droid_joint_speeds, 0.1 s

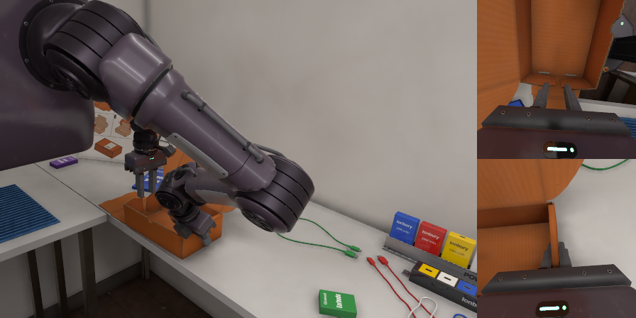R joints 40 44 -89 109 -21 -63 108, 422 -106 820, 52 0 -85, 1 -100 0, 9. L joints 79 34 -106 101 -70 -14 68, 414 119 879, 0 0 -100, -100 -2 0, 30. Torso joints 818. Base. Camera -207 -679 1387, 74 57 -37, 63 -77 8

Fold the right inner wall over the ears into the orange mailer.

[0.01, 0.00, -0.02, 0.00, 0.02, 0.00, 0.00, 1.00, 0.02, 0.24, 0.13, 0.16, -0.11, 0.05, 0.45, 0.57, 0.003, 0.000, 0.000, 0.00]
